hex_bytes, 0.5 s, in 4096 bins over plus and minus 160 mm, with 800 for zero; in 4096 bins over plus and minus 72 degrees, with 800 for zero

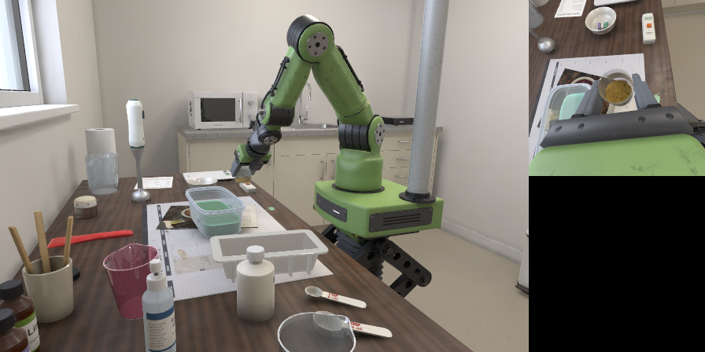R -67 230 1109, -35 65 68, 89 0 46, 53. Camera 367, 0 22 98, 100 -1 0

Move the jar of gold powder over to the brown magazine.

551841A997DD802825752
